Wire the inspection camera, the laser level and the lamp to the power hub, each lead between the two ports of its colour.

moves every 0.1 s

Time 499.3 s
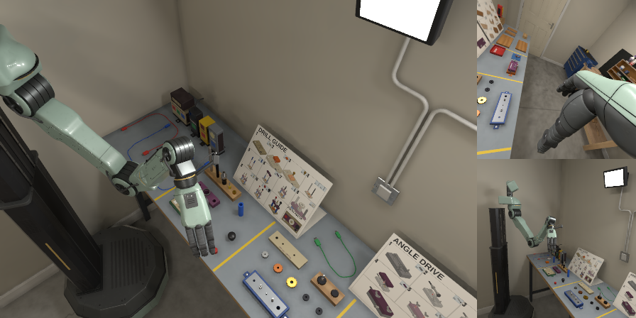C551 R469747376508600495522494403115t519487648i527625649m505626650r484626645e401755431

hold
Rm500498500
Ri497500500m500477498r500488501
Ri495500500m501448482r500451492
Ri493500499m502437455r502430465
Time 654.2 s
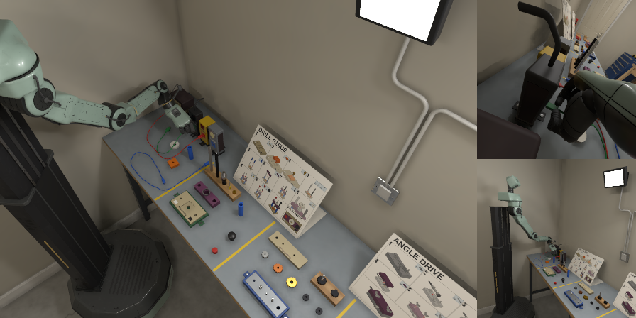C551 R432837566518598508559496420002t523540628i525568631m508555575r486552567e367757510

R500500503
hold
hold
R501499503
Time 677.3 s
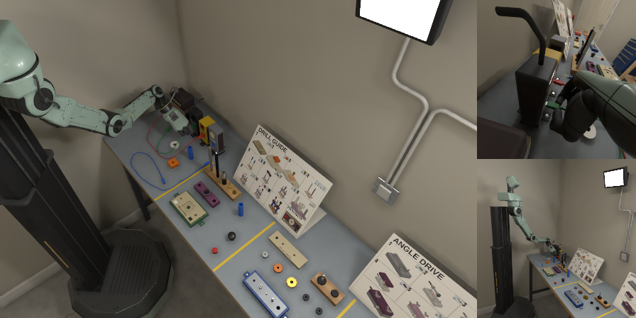C551 R433839568530594519556499417000t520543627i524568630m508554576r486552567e363761505

R506498508
R507498509
hold
R504499505
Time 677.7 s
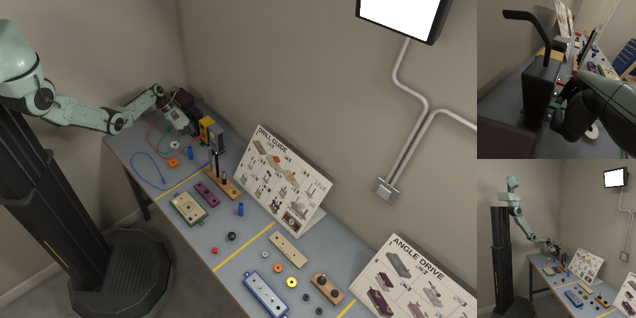C551 R434838569530594519556499417000t520543626i524569630m508554576r486552567e364760506

hold
hold
R502499503
R501500502
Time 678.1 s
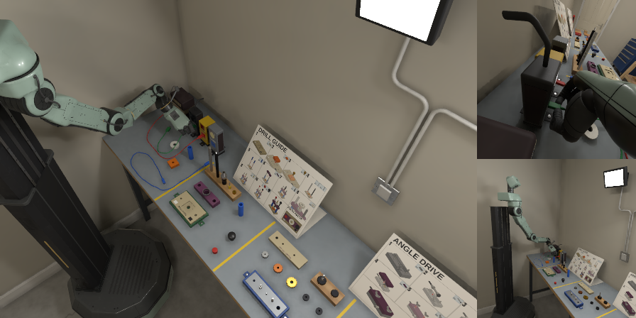C551 R434838569530594519556499417000t520543626i524569631m508554576r486552567e364760506

R499500501
R498500500
R499500500
hold
hold
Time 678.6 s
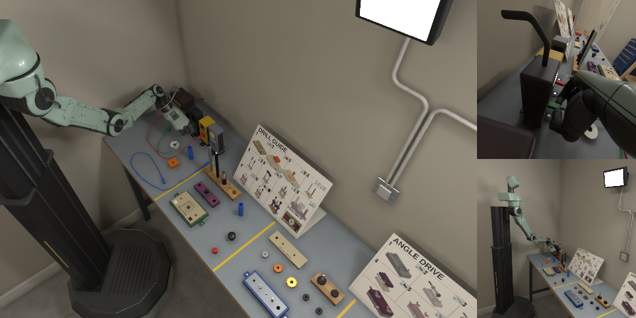C551 R433838569530594519556499417000t521543627i524569631m508554576r486552567e364761505

Rt501508497i502490495
Rt499500500i500499500
Rt500499500i500501500
R499500500
Rt501499499i500500499
Ri500500499
Rt500495502i499504499m500500501r500500501
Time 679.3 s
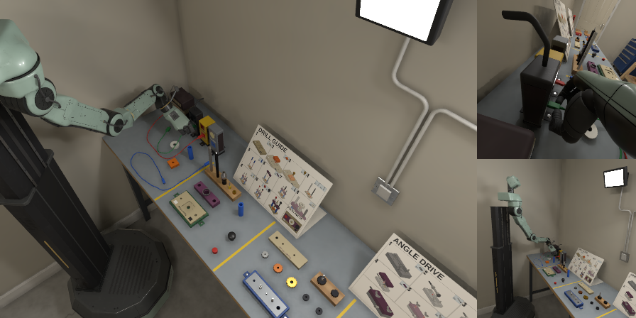C551 R433838569529594519557499418003t521540626i524571631m508554576r486552567e364761505

Rt501491502i499510499m500499506r500498505
Rt501491501i499512499m500500507r500499506
Rt501495500i499506500m500500507r500499506
Rm500500506r500499506
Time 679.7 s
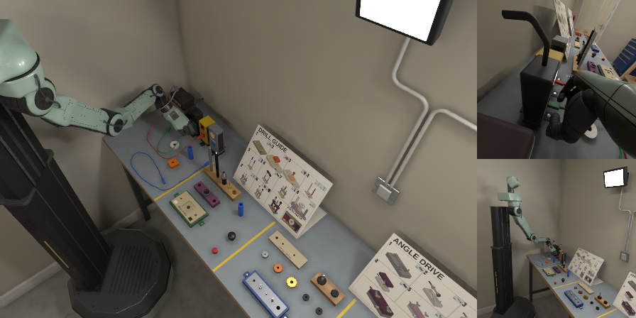C551 R433838569530594519557499418018t522531628i523583630m508554583r486551574e363761505

Rt500500501m500499505r500498505
Rm500499504r500498504
Rr500499502
R500499500
